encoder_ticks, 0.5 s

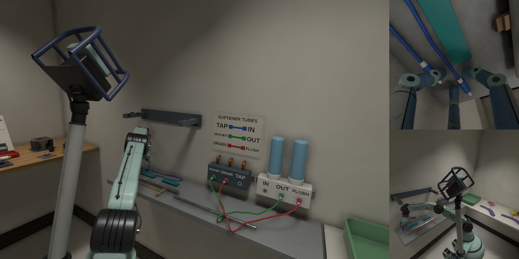R joints -42 45 45 -7 74 -82, 508 456 20, 5 10 -99, -57 82 5, 30, tips 0 -23 147, 20 12 146, -20 11 147. Torso joints 74. Base. Camera -346 -463 542, 84 51 -19, 52 -85 4
1566,2565,2563,1972,2886,1117,30,0,-23,147,20,12,146,-20,11,147,74,0,0,2048

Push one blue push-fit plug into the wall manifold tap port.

1567,2568,2569,1972,2876,1117,22,0,-19,147,17,10,147,-15,8,147,74,0,0,2048
